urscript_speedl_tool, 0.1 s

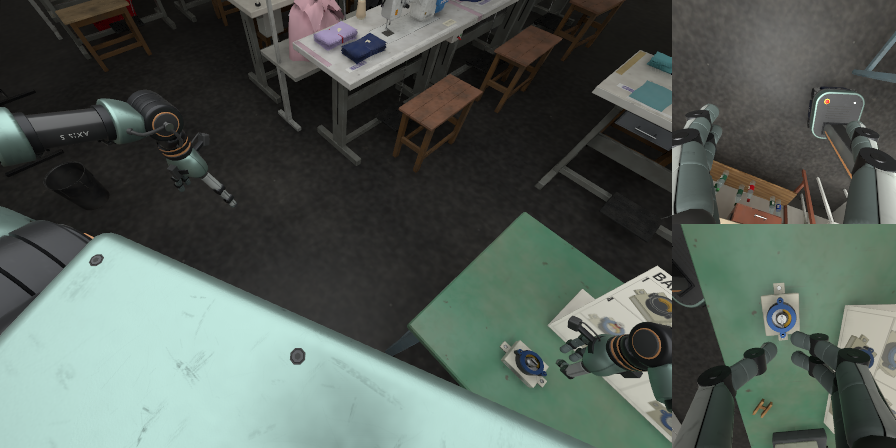R 527 708 54, 3 100 2, 78 -4 62, 14, tips 0 -16 146, 12 15 146, -12 15 147. L -328 579 424, 0 100 0, 92 0 -39, 126, tips 0 75 145, 12 -74 147, -12 -74 147. Base. Camera 1689, 0 87 50, 100 0 0

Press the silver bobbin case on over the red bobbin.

halt
